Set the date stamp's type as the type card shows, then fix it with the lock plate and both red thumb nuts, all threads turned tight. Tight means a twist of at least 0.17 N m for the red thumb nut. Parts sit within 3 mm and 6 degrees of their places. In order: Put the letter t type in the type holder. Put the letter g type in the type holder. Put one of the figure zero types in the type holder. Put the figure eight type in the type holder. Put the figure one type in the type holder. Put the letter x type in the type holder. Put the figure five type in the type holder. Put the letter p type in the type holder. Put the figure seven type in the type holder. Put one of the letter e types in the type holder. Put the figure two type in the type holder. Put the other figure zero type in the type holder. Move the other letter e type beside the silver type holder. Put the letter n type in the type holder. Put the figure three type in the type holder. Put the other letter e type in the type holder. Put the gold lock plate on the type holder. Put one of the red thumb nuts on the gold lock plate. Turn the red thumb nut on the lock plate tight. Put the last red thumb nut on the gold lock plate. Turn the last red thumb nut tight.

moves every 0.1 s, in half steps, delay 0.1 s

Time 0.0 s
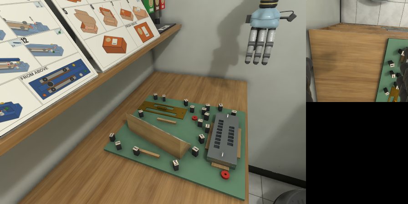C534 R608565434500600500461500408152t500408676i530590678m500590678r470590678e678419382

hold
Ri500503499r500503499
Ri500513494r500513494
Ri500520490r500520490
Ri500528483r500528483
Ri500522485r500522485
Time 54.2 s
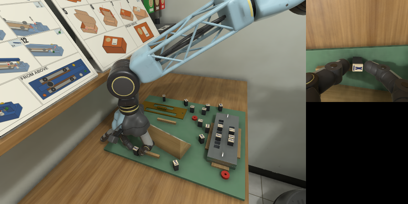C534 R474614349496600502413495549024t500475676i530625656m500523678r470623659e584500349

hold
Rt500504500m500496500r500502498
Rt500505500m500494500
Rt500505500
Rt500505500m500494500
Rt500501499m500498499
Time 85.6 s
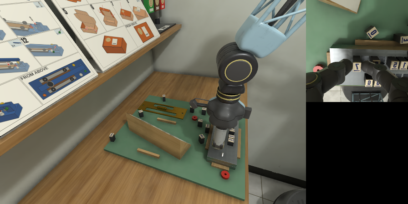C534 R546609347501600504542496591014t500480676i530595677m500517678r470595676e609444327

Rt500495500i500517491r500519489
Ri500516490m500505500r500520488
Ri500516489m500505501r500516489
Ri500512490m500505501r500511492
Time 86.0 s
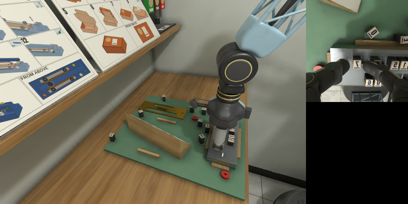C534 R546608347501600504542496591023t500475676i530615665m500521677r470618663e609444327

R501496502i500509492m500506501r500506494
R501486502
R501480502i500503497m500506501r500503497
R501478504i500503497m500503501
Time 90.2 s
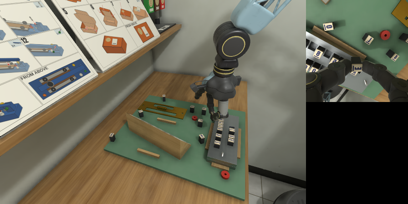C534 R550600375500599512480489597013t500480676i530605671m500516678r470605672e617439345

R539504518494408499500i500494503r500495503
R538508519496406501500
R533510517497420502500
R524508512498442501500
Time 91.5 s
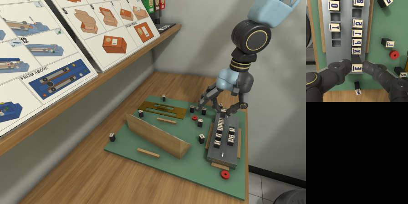C534 R561602380489599504410489541013t500480676i530595676m500517678r470595676e630435368

R500512500
R499510498
R500510500
R500510500
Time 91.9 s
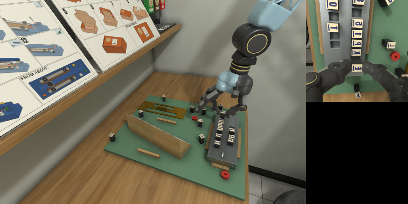C534 R561605380488599504410488541013t500480676i530595676m500517678r470595676e628437369

R500512500
R500512500
R500512500
R501512502
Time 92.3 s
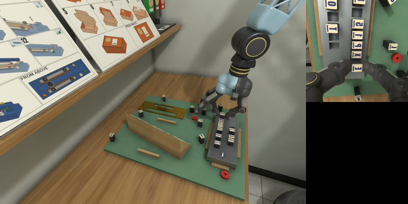C534 R561607380488599504410488541013t500480676i530595676m500517678r470595676e627439369

R501510502
R500510500
R500510500
R502512499
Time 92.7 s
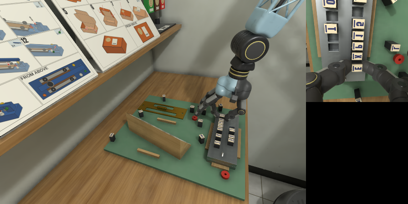C534 R561609380488599504410488541013t500480676i530595676m500517678r470595676e625440369

R500508500
R500504500
R500500500
hold
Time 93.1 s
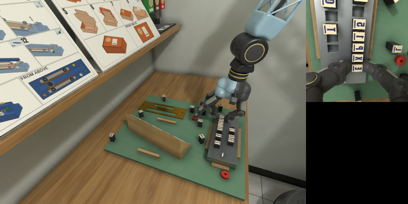C534 R561610380488599504410488541013t500480675i530595676m500517678r470595676e625441369

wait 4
Rt500505498m500493497
Rt500501500m500498500
Rt500499500m500501500
hold
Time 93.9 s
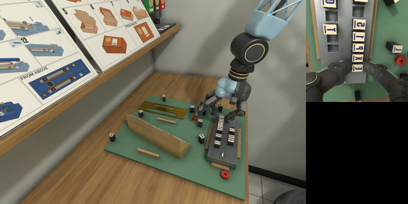C534 R561610380488599504410488541015t500480676i530595676m500518679r470595676e625441369

Rt500499500
Rt500498500m500500499
Rt500497500m500502500
Rt500497500m500502500
R500496500t500497500m500501500
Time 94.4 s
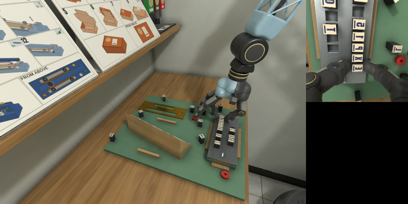C534 R561610380488599504410488541018t500478675i530595676m500520678r470595676e625441369

R500484500
R498468501t500499500i500508496m500501500r500509496
R490450503497502502500t500501500i500517491r500517491
R472446509496506505500t500501500i500521487r500519489
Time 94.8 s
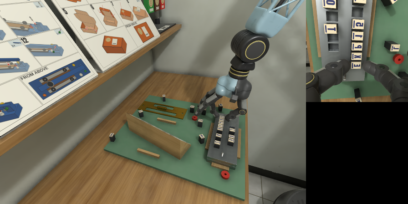C534 R561606380488599504410488541022t500476676i530599675m500521678r470599675e628437369

R440464521492514509500i500518487r500515490
R408486528488522514500i500510491r500512491
R381498536484526518500i500509493r500510492
R372500541480528520500i500508493r500507494
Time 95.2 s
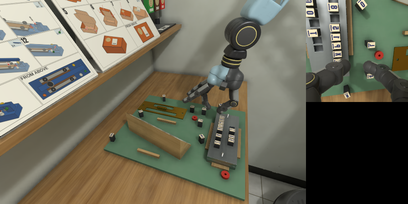C534 R549600383483598500415485550021t500477675i530614666m500521678r470617664e630439373

R366500543479530522500i500508494r500504496
R364504543477532523500i500505496
R362504541477530523500i500505496r500504496
R364504543476530521500i500503497r500505496e478594566
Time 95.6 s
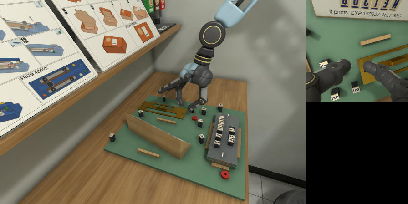C534 R522600392469595491429483569021t500477675i530622660m500521678r470620661e625452386

R363506543474528522500
R366516543473528521500i500502498
R375528538476526518500i500504496r500501499
R391538532479522516500
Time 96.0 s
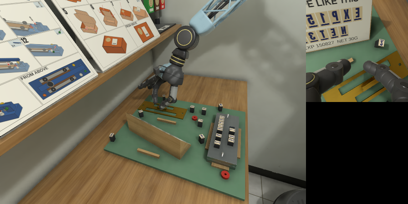C534 R494601400455588483446489584021t500477675i530621660m500521678r470625657e619473397

R418536521483516513500
R451526515489512509500
R478512507495506506500i500503497
hold
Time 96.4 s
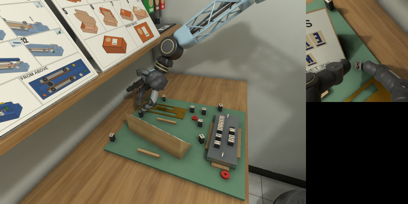C534 R476607405446581478458497591021t500477675i530622659m500521678r470625657e612493401

hold
Ri500503497
hold
hold
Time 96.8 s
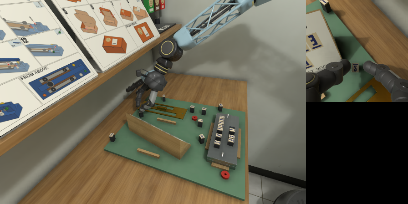C534 R476608405445581478458496591021t500477675i530621660m500521678r470625657e612493401

R499500498
Ri500503497
hold
hold
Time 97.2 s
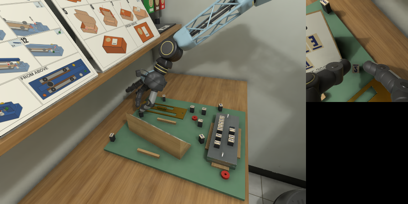C534 R476608405445581478458496591021t500477675i530620662m500521678r470625657e612493401

R502512499i500503497
R504524499500498500500
R504532499i500503497
R503528500i500503497
R500520500i500503497
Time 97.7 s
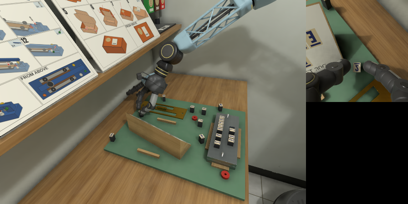C534 R476612405445581477457496590021t500477675i530618663m500521678r470625657e612496402

R499514498i500503497
R500508500i500504496
hold
Ri500506495
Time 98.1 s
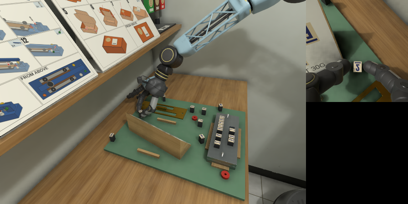C534 R476615405445581477457496590021t500477675i530615665m500521678r470625657e611499402

hold
Ri500509492m500498500
Rt500504501m500495500
Rm500495500
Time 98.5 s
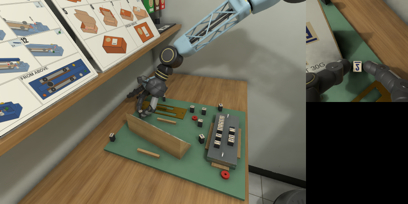C534 R476615405445581477457496590020t500477675i530619662m500521678r470625657e611499402

Rt500504500m500495500
Rt500506500m500495500
Rt500506500m500495500
Rt500502499m500497499
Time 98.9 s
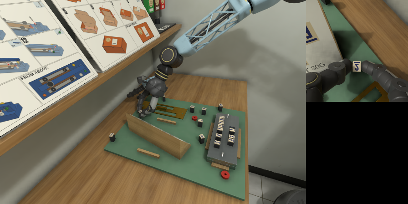C534 R476615405445581477457496590011t500481676i530620661m500516679r470625657e611499402

Rt500503498i500503497m500492496r500497502
Rt500506497i500499501m500488494r500493506
Rt500507497i500495504m500488495r500493506
R500498500t500508497i500493505r500492506
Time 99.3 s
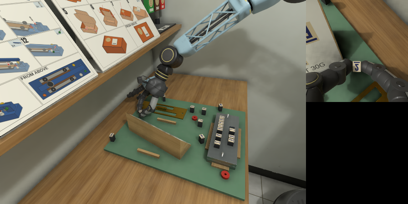C534 R476615405445581477457496590009t500482676i530618663m500514678r470620661e611499402

R500488500i500493505r500492506
R502476499502502499500i500493505r500492506
R511466504508510497500i500492505r500492505
R522464508514520492500r500492505
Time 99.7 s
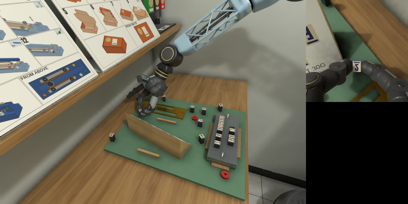C534 R476613405445581478458496591009t500482676i530611668m500514678r470612667e611497402

R534474514518530491500r500492505
R541488517518536491500i500495502r500492505e477410414
R544498521518538491500e470424402
R546498523519540492500i500495503r500497501e465436390
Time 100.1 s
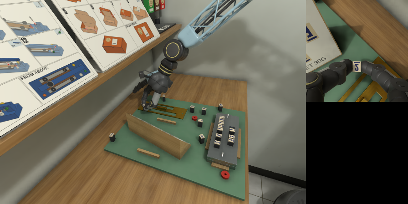C534 R483608408448585499478487597009t500482676i530602673m500514678r470601674e607476385

R550498525518542497500i500494503r500499500e466446385
R552496525513546500500e465456383
R556496530511546501500i500497501r500497501e464468379
R567500534505552506500i500498501
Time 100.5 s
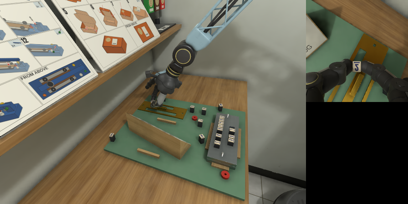C534 R494608414452585522507479597009t500482676i530596676m500514678r470599675e602466364

R584502543500562513500
R593506552492566519500r500498501
R591514548486562521500
R572520540485546519500
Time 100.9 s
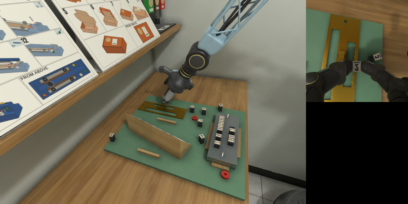C534 R508608422456582537543483589009t500482676i530595677m500514678r470596676e599464352

R549520528490530513500
R525512513495516506500
hold
hold
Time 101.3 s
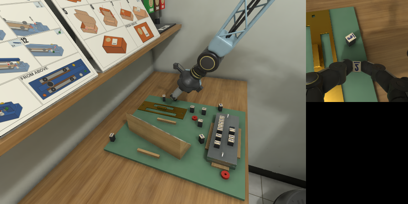C534 R519612428457581541564496577009t500482676i530595677m500514678r470595676e600463355

hold
hold
hold
R500502500
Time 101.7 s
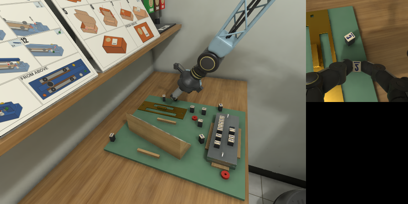C534 R519612428457581541565496576009t500482676i530595677m500514678r470595676e600463354

R500506500498500501500
R500510500
R500510500
R500508500
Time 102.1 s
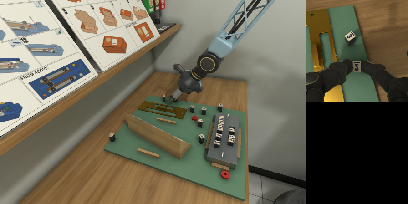C534 R519614428457581540565496576009t500482676i530595677m500514678r470595676e600464355

R500508500
R501508502
R500508500
R500506500
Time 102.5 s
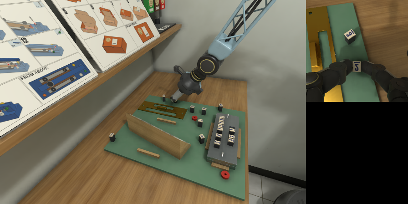C534 R519615428457581540565496576009t500482676i530595677m500514678r470595676e600465356

hold
hold
R500500500
hold
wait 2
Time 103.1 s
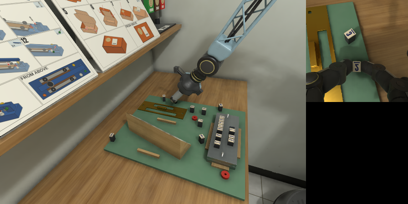C534 R519616428457581540565496576009t500482676i530595677m500514678r470595676e599465356

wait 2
Rt500504498m500494498
Rt500501500m500499500
R500498500t500499500m500501500
hold
R500500500t500499500m500501500
Rt500499500
Rt500495500m500504500
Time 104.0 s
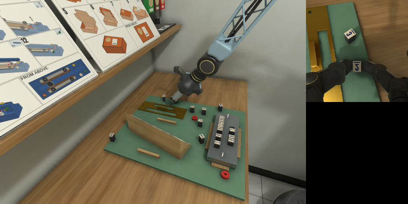C534 R519616428457581540565496576013t500480676i530595677m500517678r470595676e599465356

Rt500493500i500515492m500507500r500514492
Rt500495500i500518490m500506500r500517491
Ri500517490r500520488
Ri500514490r500516489
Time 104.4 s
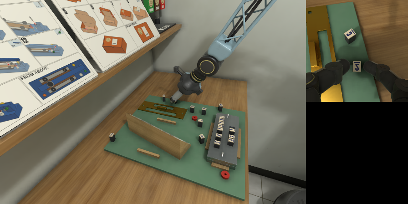C534 R519616428457581540565496576025t500475676i530611668m500523678r470611668e599465356

Ri500512490r500512490
R500494500i500510492r500508493
R500482500r500505496
R500468500500496497500i500503497
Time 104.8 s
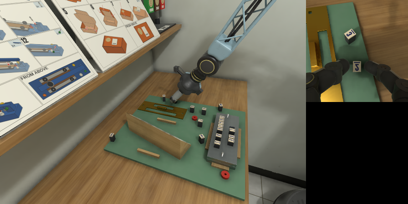C534 R519614428457581540565496576025t500475676i530624658m500523678r470624658e600464356

R501458502503488490500r500501499
R501460502504474479500i500501499
R498476501507456467500i500503497
R497490502508442458500i500503497
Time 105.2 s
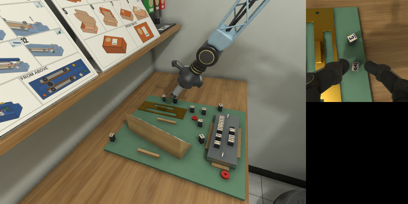C534 R519607428461585536549486586025t500475676i530622660m500523678r470621660e604459357

R497500502507432454500i500504496r500503497
R498500504504426454500i500503497r500503497
R498498504500422454500i500503497
R496498505495420458500r500503497
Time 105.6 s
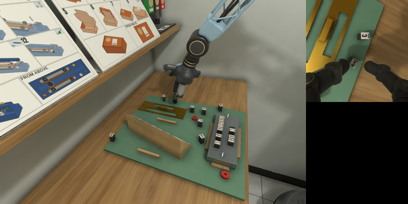C534 R519607428475594524494474596025t500475676i530620661m500523678r470619662e608461371

R495498504493418462500r500503497
R497500502491420466500i500503497r500503497
R497500502488426471500r500506494
R497500502487438477500i500506494
